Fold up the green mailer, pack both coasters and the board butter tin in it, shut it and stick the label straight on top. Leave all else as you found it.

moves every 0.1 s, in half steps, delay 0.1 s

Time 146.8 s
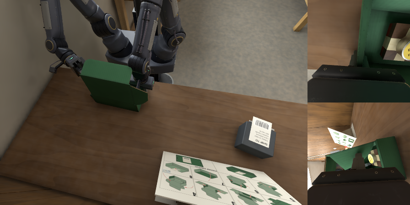C563 R429642344563537432475593527000e394563437 L482676353501600503403500522009e503563404

R531508446502530501500
R518510436500522500500
R508510430500514500500
R503508447
R501502477500502500500
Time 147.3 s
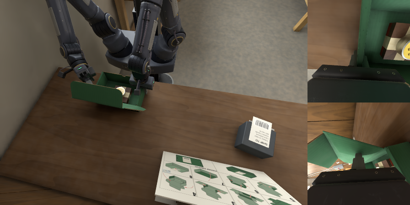C563 R433645328550538422480593532000e396565426 L482676353501600503403500522009e503563404

hold
hold
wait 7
R501498503
R505494528500498500500
R509490560500492500500
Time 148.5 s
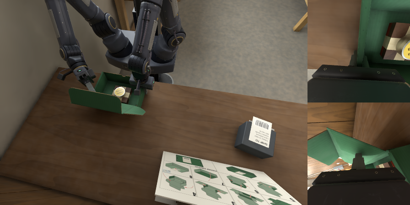C563 R433644330550538422480593532000e395564428 L482676353501600503403500522009e503563404

R499490575500484500500
R483490575500478500500
R461494566500472500500
R441496558500468500500
R451498538502478501500
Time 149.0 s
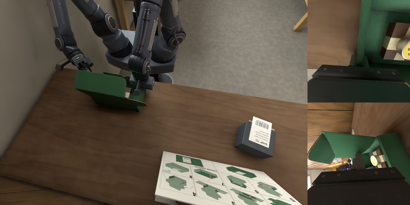C563 R426642348566537434474593526000e393563441 L482676353501600503403500522009e503563404

R480500517502490501500
hold
hold
hold
hold
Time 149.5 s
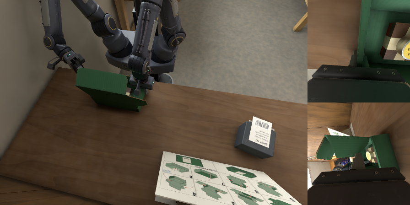C563 R423642351568538437472593526000e393563441 L482676353501600503403500522009e503563404

hold
hold
R501500498
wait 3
R501498503500500500526
hold
